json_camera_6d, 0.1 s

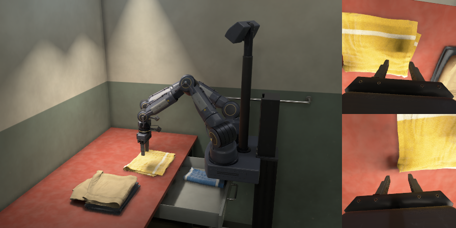R -173 158 2224, -2 96 26, -28 25 -93, 50. L -154 222 1977, 0 96 28, -28 27 -92, 55. Base. Camera 1768, -2 -95 -32
{"right": {"position": [-0.173, 0.158, 2.224], "rotation": [0.959, 0.095, -0.268, -0.283, 0.247, -0.927], "gripper": 0.050}, "left": {"position": [-0.154, 0.222, 1.977], "rotation": [0.959, 0.079, -0.273, -0.284, 0.268, -0.921], "gripper": 0.055}, "base": [0.000, 0.000, 0.000]}

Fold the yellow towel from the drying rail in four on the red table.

{"right": {"position": [-0.171, 0.154, 2.222], "rotation": [0.959, 0.098, -0.267, -0.282, 0.230, -0.931], "gripper": 0.050}, "left": {"position": [-0.108, 0.213, 1.998], "rotation": [0.959, 0.074, -0.274, -0.284, 0.250, -0.926], "gripper": 0.055}, "base": [0.000, 0.000, 0.000]}
